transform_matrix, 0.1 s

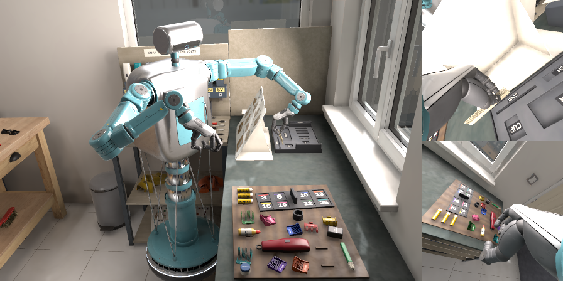R 440 -270 289, 0 0 -100, 97 26 0, 25, tips 16 19 107, 16 75 107, 6 44 74. L 379 415 92, -2 -5 -100, 81 59 -5, 0, tips 15 -39 123, 21 -52 125, 3 -52 125. Base. Camera 1165 -1125 878, -57 70 -44, 79 61 -5
right matrix: -0.261 0.965 0.002 0.440 0.965 0.261 -0.001 -0.270 -0.002 0.002 -1.000 0.289; gripper: 0.025; thumb: 0.016 0.019 0.107; index: 0.016 0.075 0.107; middle: 0.006 0.044 0.074
left matrix: -0.589 0.808 -0.023 0.379 0.808 0.588 -0.046 0.415 -0.023 -0.046 -0.999 0.092; gripper: 0.000; thumb: 0.015 -0.039 0.123; index: 0.021 -0.052 0.125; middle: 0.003 -0.052 0.125
base: 0.000 0.000 0.000

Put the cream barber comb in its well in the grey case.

right matrix: -0.261 0.965 0.002 0.440 0.965 0.261 -0.001 -0.270 -0.002 0.001 -1.000 0.289; thumb: 0.017 0.019 0.107; middle: 0.006 0.043 0.073
left matrix: -0.562 0.824 -0.069 0.357 0.827 0.557 -0.077 0.458 -0.025 -0.101 -0.995 0.074; thumb: 0.016 -0.049 0.120; index: 0.020 -0.045 0.122; middle: 0.004 -0.048 0.123
